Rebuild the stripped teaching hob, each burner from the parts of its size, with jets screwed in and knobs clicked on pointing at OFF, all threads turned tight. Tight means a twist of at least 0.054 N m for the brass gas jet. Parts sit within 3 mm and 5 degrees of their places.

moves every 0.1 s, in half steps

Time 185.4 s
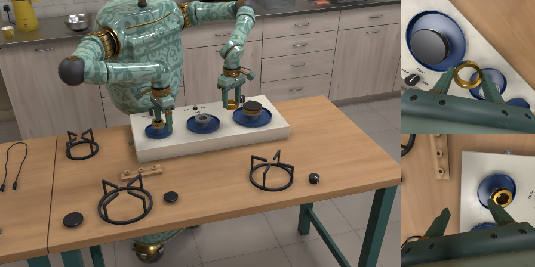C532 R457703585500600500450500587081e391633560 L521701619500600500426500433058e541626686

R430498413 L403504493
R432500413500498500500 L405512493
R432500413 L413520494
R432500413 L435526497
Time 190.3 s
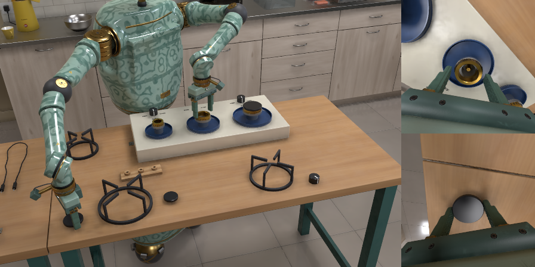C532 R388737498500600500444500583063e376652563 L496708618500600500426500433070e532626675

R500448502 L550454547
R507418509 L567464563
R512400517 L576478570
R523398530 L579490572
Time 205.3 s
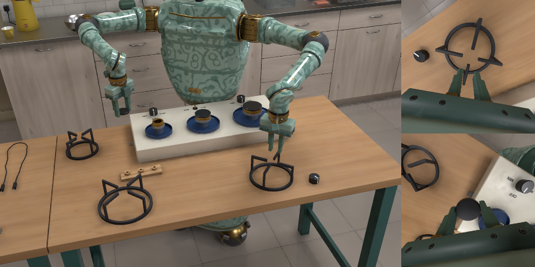C532 R419702611500600500561500579048e379632672 L559714554500600501412499548023e598637611

R610502492500500500500 L502510498
R608504492
R604508490
R586516492
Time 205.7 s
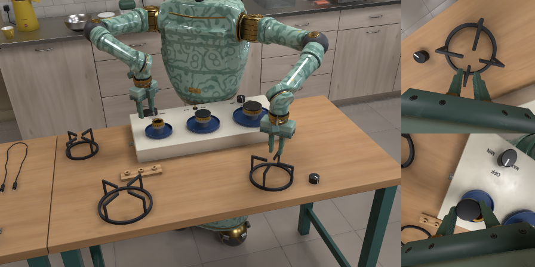C532 R442704609500600501561499579048e390634660 L559715554500600500412500548023e598638611

R560520495
R530514499
hold
hold
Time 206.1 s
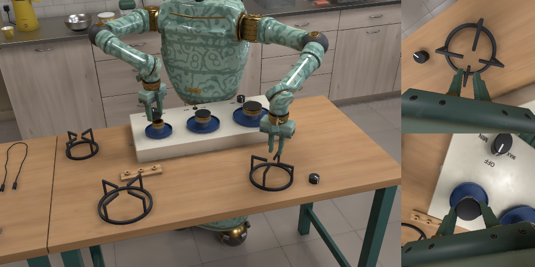C532 R447706609500600500561500579048e395636656 L558715554500600500412500548023e598638611

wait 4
R498500502
hold
hold
hold
R509500495 L500516502
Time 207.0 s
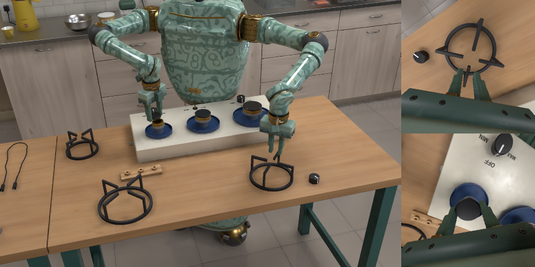C532 R447707609500600500561499579048e395636656 L558715554500600500412500548023e598638611

R517502490498500500500 L500532502
R515510490 L500534500
R507516495 L500522500
R502516500 L500510502
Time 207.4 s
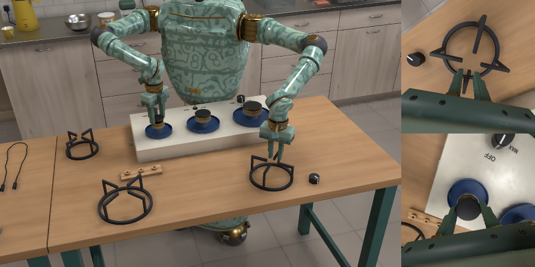C532 R450709607500600500561500579048e398638654 L558721554500600500412500548023e597640610

R500512502
R500506502
hold
L500498500500500500478
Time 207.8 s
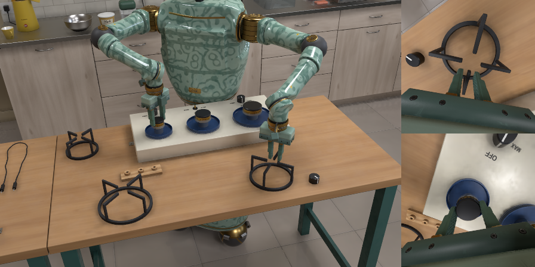C532 R450711607500600500561500579048e398639654 L558722554500600500412500548023e597640610

hold
hold
hold
R500500500500500500514
